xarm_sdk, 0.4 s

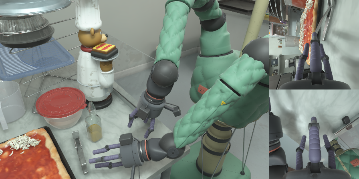R 627 42 90, 15 -23 -96, -8 -97 22, 66. L 814 62 64, 78 -56 -29, -59 -47 -66, 36. Camera 973 503 639, -47 -68 -56, -83 56 1
right.set_servo_cartesian([627.4, 42.1, 90.3, 167.1, -9.8, -2.8])
right.set_gripper_position(550)
left.set_servo_cartesian([814.3, 62.1, 64.5, -114.2, -44.1, -108.4])
left.set_gripper_position(300)

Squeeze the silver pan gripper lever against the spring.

right.set_servo_cartesian([627.3, 42.2, 90.4, 167.1, -9.8, -2.8])
left.set_servo_cartesian([802.2, 43.3, 53.9, -106.6, -43.1, -118.7])
